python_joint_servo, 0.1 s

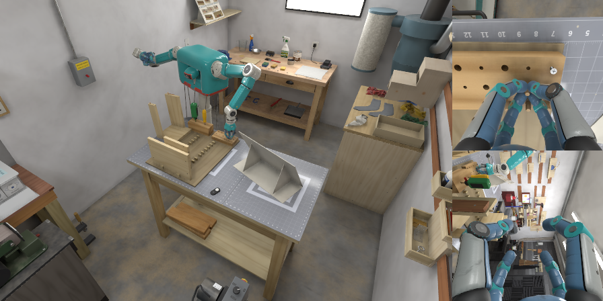R joints 25 61 -1 121 143 -56 -3, 351 -192 1409, 0 100 0, 71 0 71, 56, tips 0 -34 123, 35 0 123, 0 35 123, -35 0 123. L joints 33 112 -85 118 88 -35 -12, 206 565 1015, 1 0 -100, -88 47 -1, 5, tips 0 9 124, 9 0 124, 0 -10 125, -10 0 124. Torso joints 651. Base. Camera 1235 1665 2123, -52 -57 -63, -74 67 0
right.servo_j([0.441, 1.073, -0.009, 2.114, 2.501, -0.980, -0.051])
right.gripper.move(0.056)
right.move_thumb(0.000, -0.034, 0.123)
right.move_index(0.035, 0.000, 0.123)
right.move_middle(0.000, 0.035, 0.123)
right.move_ring(-0.035, 0.000, 0.123)
left.servo_j([0.580, 1.953, -1.491, 2.052, 1.529, -0.615, -0.215])
left.gripper.move(0.005)
left.move_thumb(0.000, 0.009, 0.124)
left.move_index(0.009, 0.000, 0.124)
left.move_middle(0.000, -0.010, 0.125)
left.move_ring(-0.010, 0.000, 0.124)
torso.move(0.651)
base.move(0.000, 0.000, 0.000)

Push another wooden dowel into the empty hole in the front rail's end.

right.move_middle(0.000, 0.034, 0.123)
right.move_ring(-0.034, 0.000, 0.123)
left.servo_j([0.579, 1.951, -1.492, 2.051, 1.529, -0.615, -0.215])
left.gripper.move(0.000)
left.move_thumb(0.000, 0.004, 0.121)
left.move_index(0.002, 0.000, 0.120)
left.move_middle(0.000, -0.001, 0.119)
left.move_ring(-0.003, 0.000, 0.120)
